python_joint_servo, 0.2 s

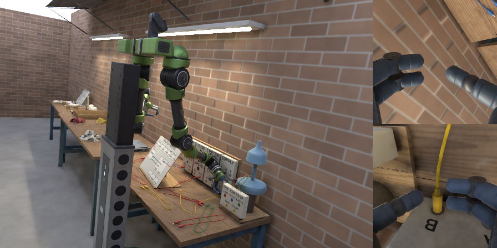R joints -15 13 55 -60 -84 -64, 517 -254 58, 10 -34 -94, -9 93 -35, 24, tips 0 -21 130, 12 20 131, -12 20 130. L joints 59 -4 140 0 -105 -91, 360 505 419, 75 -1 -66, -48 69 -55, 24, tips 0 21 130, 12 -20 131, -12 -20 131. Torso joints 822. Base. Camera -662 -1519 808, 54 82 -19, 84 -52 13
right.servo_j([-0.257, 0.218, 0.968, -1.053, -1.466, -1.112])
right.gripper.move(0.024)
right.move_thumb(0.000, -0.021, 0.130)
right.move_index(0.012, 0.020, 0.131)
right.move_middle(-0.012, 0.020, 0.130)
left.servo_j([1.023, -0.073, 2.442, 0.003, -1.829, -1.581])
left.gripper.move(0.024)
left.move_thumb(0.000, 0.021, 0.130)
left.move_index(0.012, -0.020, 0.131)
left.move_middle(-0.012, -0.020, 0.131)
torso.move(0.822)
base.move(0.000, 0.000, 0.000)

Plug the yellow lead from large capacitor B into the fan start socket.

right.servo_j([-0.269, 0.157, 1.084, -1.049, -1.468, -1.111])
right.gripper.move(0.025)
right.move_thumb(0.000, -0.022, 0.130)
right.move_index(0.012, 0.021, 0.130)
left.servo_j([1.024, -0.074, 2.443, 0.004, -1.829, -1.582])
left.move_index(0.012, -0.021, 0.131)
base.move(0.000, 0.000, 0.001)
